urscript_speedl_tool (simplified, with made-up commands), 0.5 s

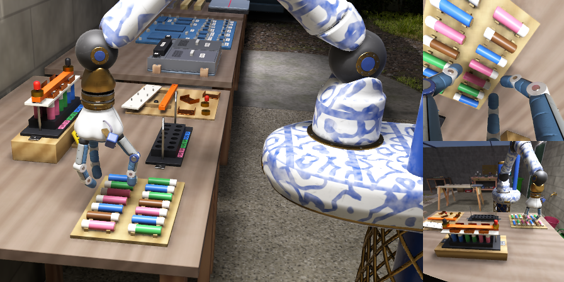R -192 492 960, -1 100 1, -100 -1 8, 53, tips 0 -61 147, 18 10 147, -18 10 147. Base. Camera 557, 2 39 92, 100 -5 0

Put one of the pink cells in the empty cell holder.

speedl(in_tool([0.001, -0.004, 0.017, 0.00, 0.00, 0.00]), a=5)
rq_move(161)
set_thumb([0.000, 0.000, 0.000])
set_index([0.000, 0.000, 0.000])
set_middle([0.000, 0.000, 0.000])
set_base([0.000, 0.000, 0.000])
